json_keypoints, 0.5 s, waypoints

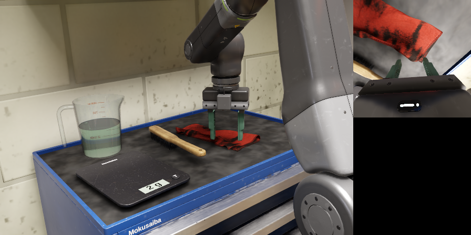R 502 -99 37, 0 1 -100, -67 -74 0, 59. Camera -206 386 343, 86 -42 -28, -45 -89 -6
{"arm": {"points": [502.5, -99.9, 157.4, 528.8, -70.0, 37.5, 476.1, -128.4, 37.2]}}

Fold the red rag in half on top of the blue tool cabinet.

{"arm": {"points": [507.5, -97.2, 155.9, 549.0, -84.7, 35.9, 465.5, -108.2, 35.9]}}
